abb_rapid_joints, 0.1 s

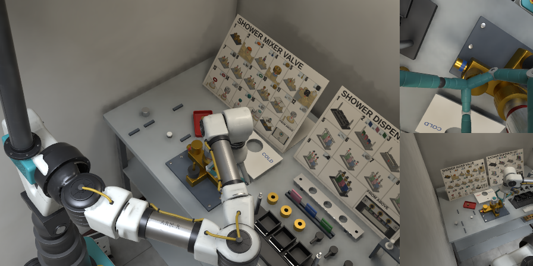R joints 100 66 -91 127 93 -91 -26, 493 -278 57, 1 0 -100, 5 100 0, 0, tips 0 -4 165, 4 3 165, -4 2 165. Torso joints 285. Camera -202 -832 1417, 43 44 -79, 75 -66 4
MoveAbsJ [99.9,65.9,-91.1,127.4,93.0,-91.3,-25.9], vmax, fine, tool0;
g_MoveTo 0.0;
Set_thumb [0.0,-3.5,164.7];
Set_index [4.2,3.1,165.2];
Set_middle [-4.3,2.2,165.5];
Set_torso [285.3];

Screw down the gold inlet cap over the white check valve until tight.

MoveAbsJ [99.4,66.4,-91.5,127.7,92.6,-91.0,-25.9], vmax, fine, tool0;
g_MoveTo 11.8;
Set_thumb [0.0,9.3,156.8];
Set_index [-11.7,-7.1,155.3];
Set_middle [13.8,-7.8,154.7];
